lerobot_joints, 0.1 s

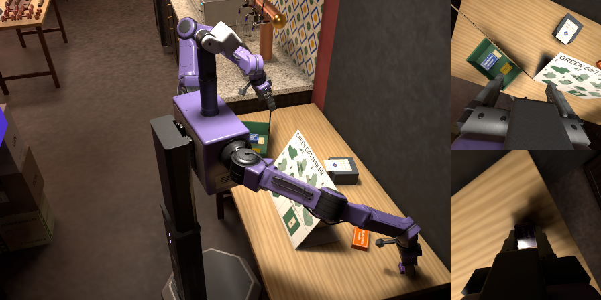R joints 85 59 55 53 -61 -50 38, 562 -598 21, 23 -14 -96, -52 -85 0, 38. L joints 165 45 50 137 -38 -81 96, 367 140 373, 34 0 -94, 0 -100 0, 90. Torso joints 809. Base. Camera -374 -1119 1279, 31 72 -62, 91 -41 -3
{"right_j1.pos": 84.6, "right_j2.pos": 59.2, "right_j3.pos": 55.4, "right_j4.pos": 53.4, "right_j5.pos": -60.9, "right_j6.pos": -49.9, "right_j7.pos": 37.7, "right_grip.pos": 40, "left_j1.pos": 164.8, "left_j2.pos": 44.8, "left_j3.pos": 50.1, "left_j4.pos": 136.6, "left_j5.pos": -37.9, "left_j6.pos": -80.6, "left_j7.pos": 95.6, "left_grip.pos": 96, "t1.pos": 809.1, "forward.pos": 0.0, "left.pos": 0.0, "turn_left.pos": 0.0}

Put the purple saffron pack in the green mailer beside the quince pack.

{"right_j1.pos": 91.4, "right_j2.pos": 62.6, "right_j3.pos": 53.3, "right_j4.pos": 60.3, "right_j5.pos": -64.3, "right_j6.pos": -53.5, "right_j7.pos": 42.4, "right_grip.pos": 32, "left_j1.pos": 164.8, "left_j2.pos": 44.9, "left_j3.pos": 50.1, "left_j4.pos": 136.7, "left_j5.pos": -37.9, "left_j6.pos": -80.6, "left_j7.pos": 95.7, "left_grip.pos": 96, "t1.pos": 809.3, "forward.pos": 0.0, "left.pos": 0.0, "turn_left.pos": 0.0}
